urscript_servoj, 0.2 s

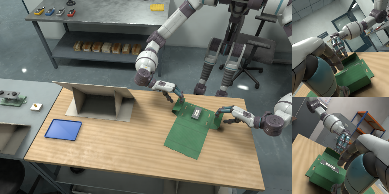R joints 38 36 -24 87 -71 77 103, 630 -151 79, 0 56 -83, -1 83 56, 50, tips 21 23 153, 30 93 155, 6 93 154. L joints 48 46 -49 85 133 -62 -89, 629 137 70, 0 -62 -78, 0 78 -62, 44, tips 21 -25 153, 29 -89 154, 6 -91 154. Torso joints 546. Base. Camera 1416 72 1042, -57 -32 -76, -46 89 -3
servoj([0.6568, 0.6201, -0.4136, 1.5126, -1.2318, 1.3435, 1.8051]) # right
rq_move(149) # right
set_thumb([0.021, 0.023, 0.153]) # right
set_index([0.030, 0.093, 0.155]) # right
set_middle([0.006, 0.093, 0.154]) # right
servoj([0.8386, 0.8071, -0.8532, 1.4799, 2.3197, -1.0861, -1.5553]) # left
rq_move(160) # left
set_thumb([0.021, -0.025, 0.153]) # left
set_index([0.029, -0.089, 0.154]) # left
set_middle([0.006, -0.091, 0.154]) # left
set_torso([0.546])
set_base([0.000, 0.000, 0.0000])

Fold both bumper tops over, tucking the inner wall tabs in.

servoj([0.6569, 0.6206, -0.4125, 1.5129, -1.2305, 1.3443, 1.8042]) # right
set_thumb([0.021, 0.024, 0.153]) # right
set_index([0.030, 0.093, 0.154]) # right
set_middle([0.006, 0.094, 0.154]) # right
servoj([0.8021, 0.7807, -0.8161, 1.4383, 2.3753, -1.1196, -1.6192]) # left
rq_move(174) # left
set_thumb([0.021, -0.029, 0.153]) # left
set_index([0.029, -0.086, 0.154]) # left
set_middle([0.006, -0.087, 0.154]) # left
